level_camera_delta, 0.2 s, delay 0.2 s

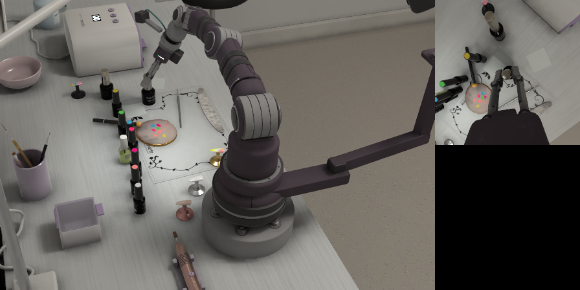R -137 762 1133, -45 88 11, 24 0 97, 18. Camera 831, 2 65 76, 100 -3 0

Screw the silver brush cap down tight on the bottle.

R500503500500509500482
